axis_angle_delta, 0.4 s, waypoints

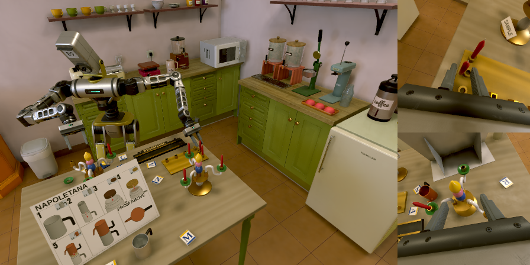R 511 37 244, 61 39 -69, 54 -84 0, 68. L 292 657 74, 53 45 -72, 64 -77 0, 30. Base. Camera 1444 684 914, -84 -2 -55, 0 100 -3

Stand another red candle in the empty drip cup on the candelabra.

right position: -2.3 -8.3 -4.8; rotation: -0.51 0.86 -0.04 1.0
left position: 1.1 0.9 -1.4; rotation: 0.75 0.08 0.66 0.1; gripper: 0.0
base: 0.0 0.0 0.0
